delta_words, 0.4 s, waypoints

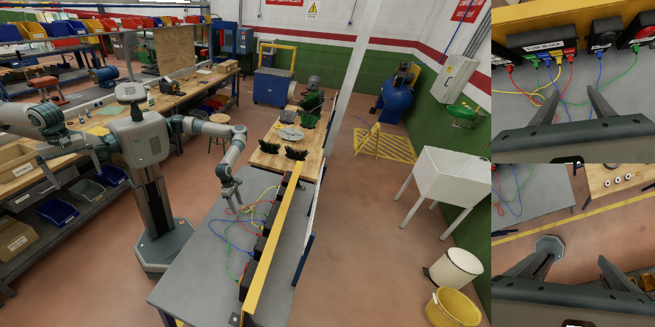R -616 579 652, 0 100 0, -73 0 -68, 128. L 1 968 883, 32 94 -13, -37 0 -93, 70. Base. Camera 1210, 3 59 81, 100 -5 0

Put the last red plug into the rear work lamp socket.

done
